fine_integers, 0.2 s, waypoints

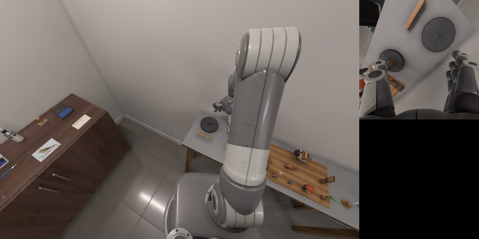R 536 -88 1003, -8 -2 -100, 98 18 -8, 152, tips 0 -92 176, 30 90 178, 0 90 178, -30 90 178. Base. Camera 12 161 1720, 57 4 -82, 7 -100 0
53630,-8821,100258,-19840,-23729,940,15230,0,-9241,17602,3034,9023,17819,0,9019,17821,-3034,9020,17820,0,0,0

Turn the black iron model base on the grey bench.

55889,-5462,97676,-23371,-20710,544,15230,0,-9233,17606,3034,9011,17824,0,9011,17824,-3034,9011,17824,3,0,0
